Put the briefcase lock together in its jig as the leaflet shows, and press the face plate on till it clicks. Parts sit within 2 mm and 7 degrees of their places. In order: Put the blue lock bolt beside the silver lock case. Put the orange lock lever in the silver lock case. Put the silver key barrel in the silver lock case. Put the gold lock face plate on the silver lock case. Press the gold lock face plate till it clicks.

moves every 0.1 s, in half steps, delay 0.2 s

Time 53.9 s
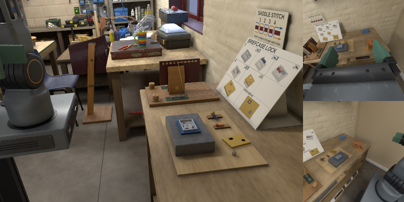C525 R431527364599508508508500400094e391473428

hold
B505500500
B518500500
B533500500
B543500500
B544500500
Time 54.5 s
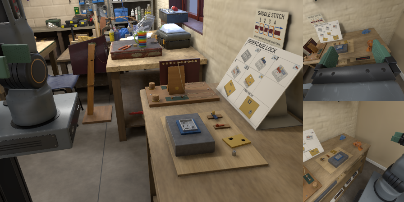C525 R437527365599508508508500400094e398473429

B537500500
B522500500
hold
hold
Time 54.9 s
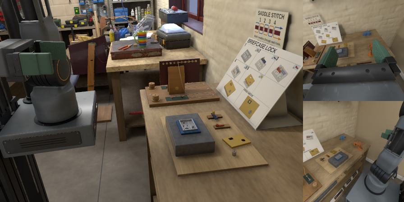C525 R453527368599508508508500400094e411473431

hold
hold
R527516521505494504500
R550532543507488507500
